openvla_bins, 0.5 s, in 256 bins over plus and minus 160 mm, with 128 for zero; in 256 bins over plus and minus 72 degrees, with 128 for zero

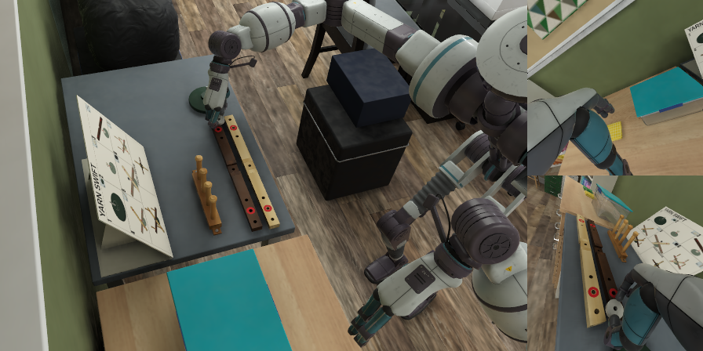R -156 -188 1646, -7 61 79, -32 74 -60, 17, tips 24 31 134, 26 83 136, 9 54 81. L 231 258 922, -7 61 79, 82 -41 40, 119, tips 22 14 152, 30 -130 154, 6 -130 154. Base. Camera 1210, 8 -62 -78

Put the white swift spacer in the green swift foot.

129 120 118 128 128 128 5 128 128 128 128 128 128 128 129 127 128 128 128 128 128 128 255 128 128 128 128 128 128 128 128 128 128 128 128
